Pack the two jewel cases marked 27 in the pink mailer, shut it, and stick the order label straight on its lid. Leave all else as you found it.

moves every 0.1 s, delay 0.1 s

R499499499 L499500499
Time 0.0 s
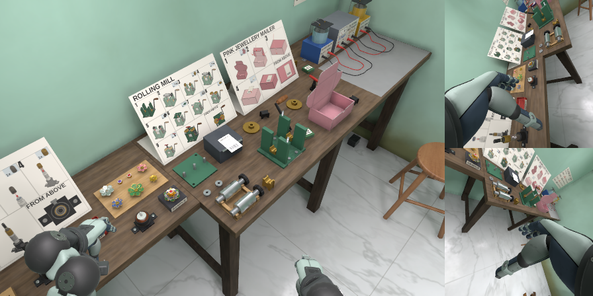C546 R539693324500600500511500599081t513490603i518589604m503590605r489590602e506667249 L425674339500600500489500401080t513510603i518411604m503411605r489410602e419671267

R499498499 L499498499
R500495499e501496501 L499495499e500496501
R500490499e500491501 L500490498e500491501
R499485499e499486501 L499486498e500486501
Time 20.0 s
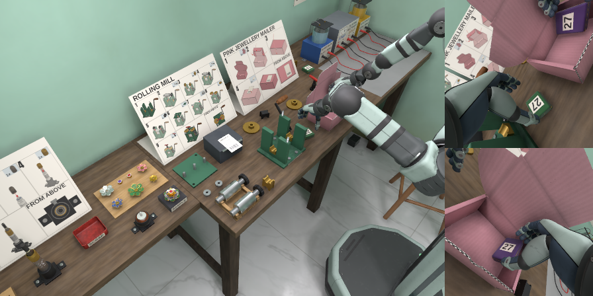C546 R621727540500600500430500571054t513507604i518573605m503573605r490573602e670621496 L585730504500600500544500410072t513503604i518418605m503418605r490418602e582642426

R502512506500499500500t500499500
R502511503
R501507501
R501505499
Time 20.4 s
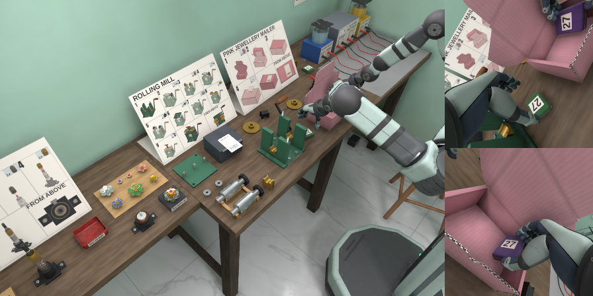C546 R622732542500600500429500571054t513506604i518573605m503573605r489573602e669624499 L585730504500600500544500410072t513503604i518418605m503418605r490418602e582642426

hold
hold
R500504499
R500503499499499500500
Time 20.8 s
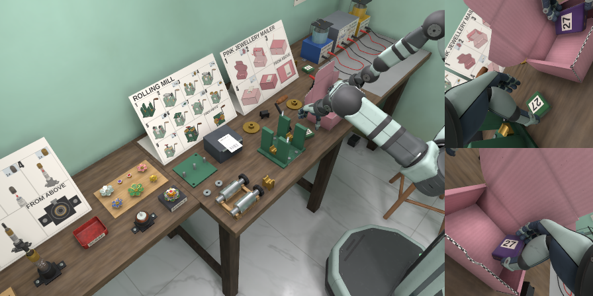C546 R622732542500600501429499571054t513506604i518573605m503572605r489572602e669625500 L585730504500600500544500410072t513503604i518418605m503418605r490418602e582642426

R500503498r501502501
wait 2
R500503497r501503501
R501503497
R502503496m500501500
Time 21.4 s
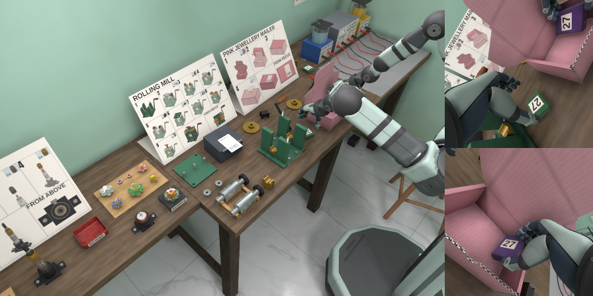C546 R622732542499600502429498570054t513506604i518573605m503572605r489572602e669625500 L585730504500600500544500410072t513503604i518418605m503418605r490418602e582642426

R503502495r501503501
R504502494r501503500
R504502493
R505502493
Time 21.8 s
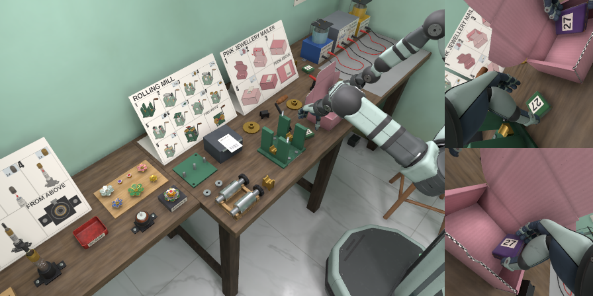C546 R623732541499600501429499570055t513506604i518573605m504574605r489576602e670624499 L585730504500600500544500410072t513503604i518418605m503418605r490418602e582642426

R506502493
R505501494m499499500r501497501
R504501495m499498500r501496501
Rr501495500
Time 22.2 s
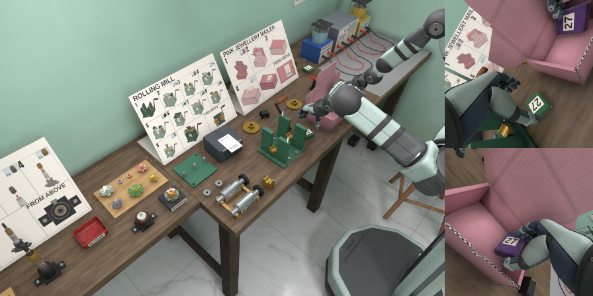C546 R624732539499600501429499570055t513506604i518573605m504574605r489578602e670623499 L585730504500600500544500410072t513503604i518418605m503418605r490418602e582642426

Rr501494500
Rm499498500r501494500
hold
hold
R501501497r501496500
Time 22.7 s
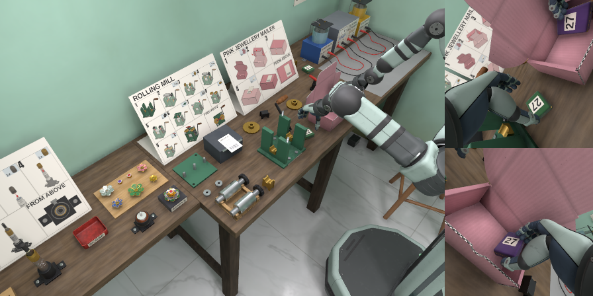C546 R625732539499600501429499570054t513506604i518573605m503573605r489573602e670623499 L585730504500600500544500410072t513503604i518418605m503418605r490418602e582642426

R500501496
R497500493
R495500491r501498500
R494501490
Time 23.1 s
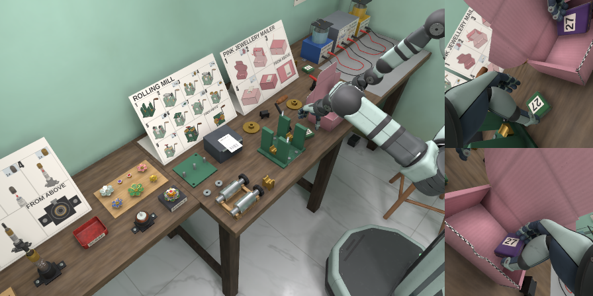C546 R623732538499600501429499570054t513506604i518573605m503572605r490572602e669623497 L585730504500600500544500410072t513503604i518418605m503418605r490418602e582642426

R494501490t500502500i500499500m500498500r500497500
R495500491t500506500i500495500m501495500r500494500
R496497492r500495500
R499493495500496500500t500505500i500495500m500495500r500495500
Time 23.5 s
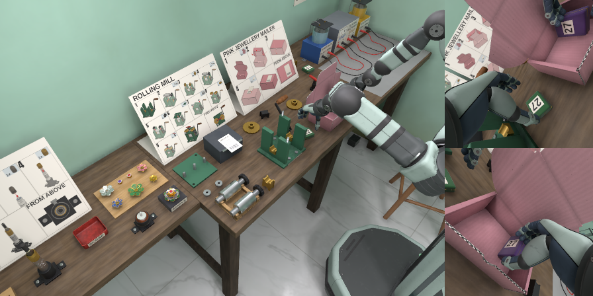C546 R621731534500600500429500570046t513510604i518569605m504568605r490568602e668622495 L584730504500600500544500410072t513503604i518418605m503418605r490418602e582642426

R501490497501492500500t500504500i500495500m500496500r500496500
R502491499502488500500t500502500i500498500m500499500
R502494500503484500500t500508499i500495499m500498499
R503496501503482500500t500501500i500498500m500499500
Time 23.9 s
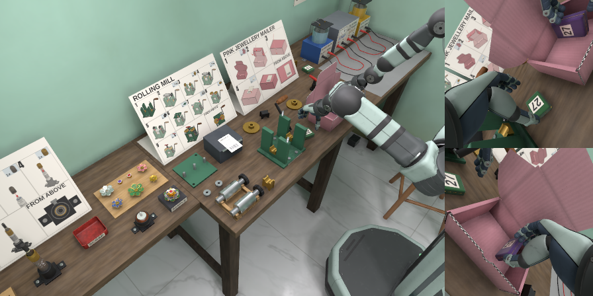C546 R621728534500600503418498557038t513515604i518564605m503565605r490564602e671620497 L585730504500600500544500410072t513503604i518418605m503418605r490418602e582642426

R503496501503481500500t500503500i500497500m500498500
R503496501503481500500t499498500i500501500m500499500
R503497501503481500500i500501500
R504498501503481500500t500499500
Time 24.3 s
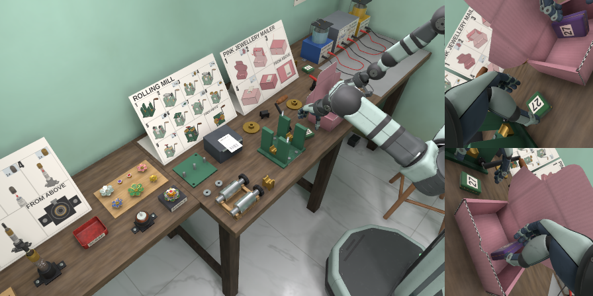C546 R622727535498600507405496531035t513515604i518563605m503563605r490564602e676620502 L585730504500600500544500410072t513503604i518418605m503418605r490418602e582642426

R504498501503481500500
R503498502503481500500
R503499502503481500500
R502500503503481500500
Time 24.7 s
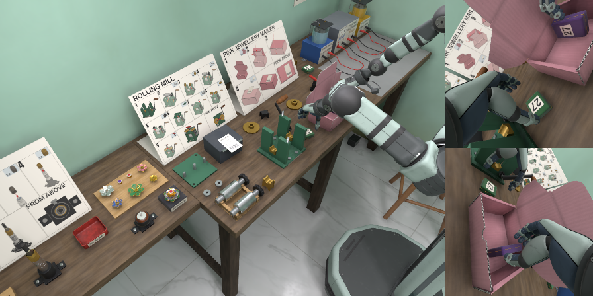C546 R623726536495599511400495503036t513515604i518563605m503563605r490564602e680622507 L585730504500600500544500410072t513503604i518418605m503418605r490418602e582642426

R501501502503481500500
R501501503503482500500
R501501503503482500500
R500501502504481500500
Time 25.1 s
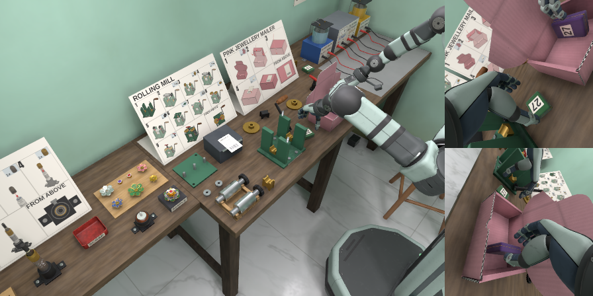C546 R623727538492599514403495476036t513515604i518563605m503563605r490564602e681626511 L585730504500600500544500410072t513503604i518418605m503418605r490418602e582642426

R500502502504481500500
R499502501503481500500
R499503501503481500500
R500503501503482500500
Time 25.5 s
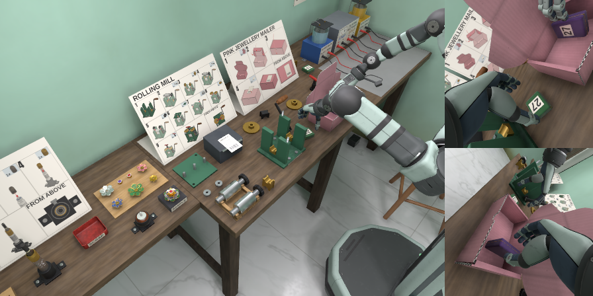C546 R622728539487598516414497449036t513515604i518563605m503563605r490564602e680631514 L585730504500600500544500410072t513503604i518418605m503418605r490418602e582642426

R500502501503484500500
R500501500502487500500
R500501500501491500500
hold
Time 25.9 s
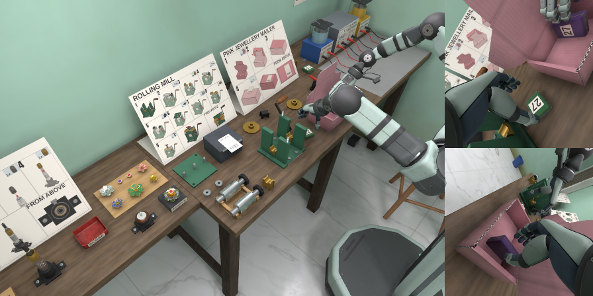C546 R622729540484597516426499433036t513515604i518563605m503563605r490564602e679634516 L585730504500600500544500410072t513503604i518418605m503418605r490418602e582642426

hold
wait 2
R499501498
R498503498501499500500
R498507499
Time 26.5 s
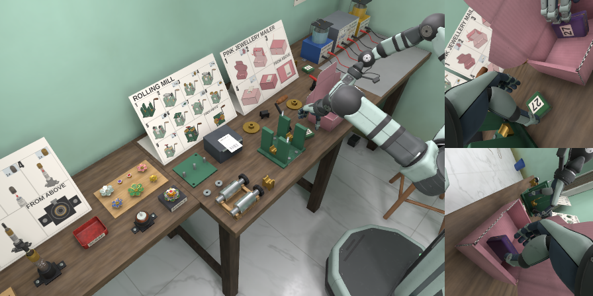C546 R622730540484597516426499433036t513515604i518563605m503563605r490564602e678635517 L585730504500600500544500410072t513503604i518418605m503418605r490418602e582642426

R498510499500499500500
R498513499
R499513499t500501500i500499500m500499500r500499500
R500511499t500505500i500495500m500495500r500495500
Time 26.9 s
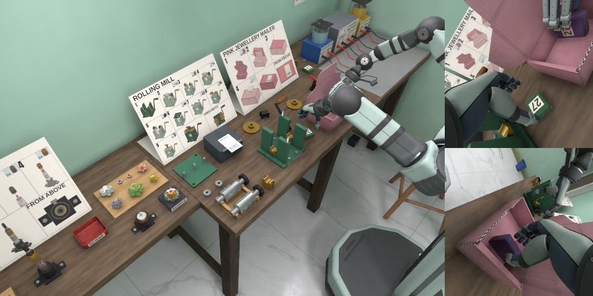C546 R621735540484597516427499432036t513515604i518563605m503563605r490564602e676640518 L585730504500600500544500410072t513503604i518418605m503418605r490418602e582642426

R500507499t500508500i500492500m500492500r500492500
R500504499t500510500i500490500m500490500r500490500
Rt500510500i500489500m500489500r500489500
Rt500501500i500499500m499500500r500495500
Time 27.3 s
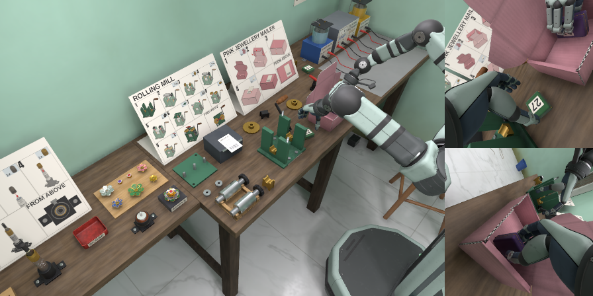C546 R621738540484597516427499432018t513524604i518554605m503554605r490555602e676641519 L585730504500600500544500410072t513503604i518418605m503418605r490418602e582642426

Rt500505498i499498499m500501499r500499500
Rt501512496i499496498m500500499r500499499
R500500499t501513496i500494498m500498499
Rt501513496i500492497m500496499
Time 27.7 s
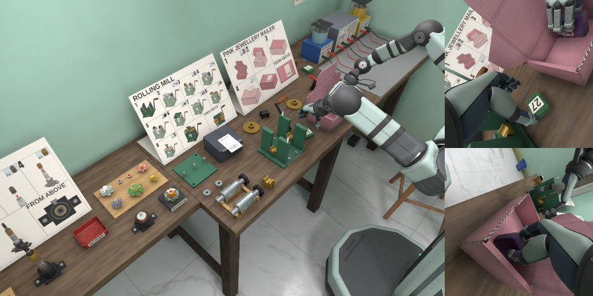C546 R621738540484597516427499432016t513525604i517554605m503554605r490552602e676641519 L585730504500600500544500410072t513503604i518418605m503418605r490418602e582642426

hold
Rt500512497
hold
Ri500492498
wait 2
R500498498499500501500
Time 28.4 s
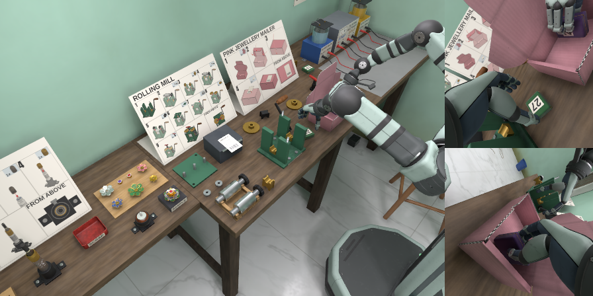C546 R621738540484597516427499432016t513525604i518554605m503553605r490552602e676641519 L585730504500600500544500410072t513503604i518418605m503418605r490418602e582642426

R500497497497500503500
R499497495494499506500
R498497494492499509500
R497499493490498511500
